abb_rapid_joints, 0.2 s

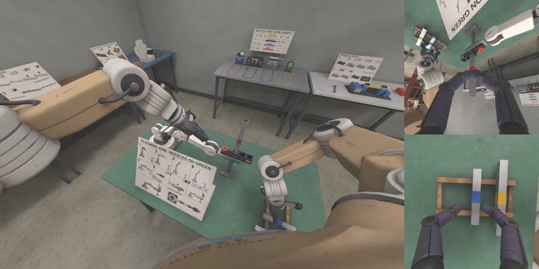R joints 57 49 -117 109 -70 -31 21, 123 -403 75, -27 -27 -92, -70 72 0, 37, tips 0 -27 146, 0 27 147. L joints 92 -12 -80 58 -64 8 -15, 409 -166 396, 1 -60 -80, 100 5 -3, 0, tips 0 8 146, 0 -1 145. Torso joints 730. Base. Camera 92 -32 761, 65 -25 -72, -36 -93 0
T_ROB_R: MoveAbsJ [57.2,48.7,-117.2,109.1,-69.8,-30.6,20.7], vmax, fine, tool0;
T_ROB_R: g_MoveTo 36.7;
T_ROB_R: Set_thumb [0.0,-26.8,146.4];
T_ROB_R: Set_index [0.0,26.5,146.5];
T_ROB_L: MoveAbsJ [91.7,-12.4,-80.4,57.9,-63.7,8.1,-14.9], vmax, fine, tool0;
T_ROB_L: g_MoveTo 0.0;
T_ROB_L: Set_thumb [0.0,8.2,145.5];
T_ROB_L: Set_index [0.0,-1.3,145.3];
Set_torso [730.2];
Set_base [0.0,0.0,0.0];

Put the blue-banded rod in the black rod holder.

T_ROB_R: MoveAbsJ [55.3,45.3,-117.7,106.7,-70.9,-30.5,23.4], vmax, fine, tool0;
T_ROB_R: Set_index [0.0,26.7,146.6];
T_ROB_L: MoveAbsJ [91.7,-12.6,-80.5,57.7,-63.7,8.1,-14.9], vmax, fine, tool0;
T_ROB_L: Set_thumb [0.0,-21.5,126.6];
T_ROB_L: Set_index [0.0,36.0,115.3];
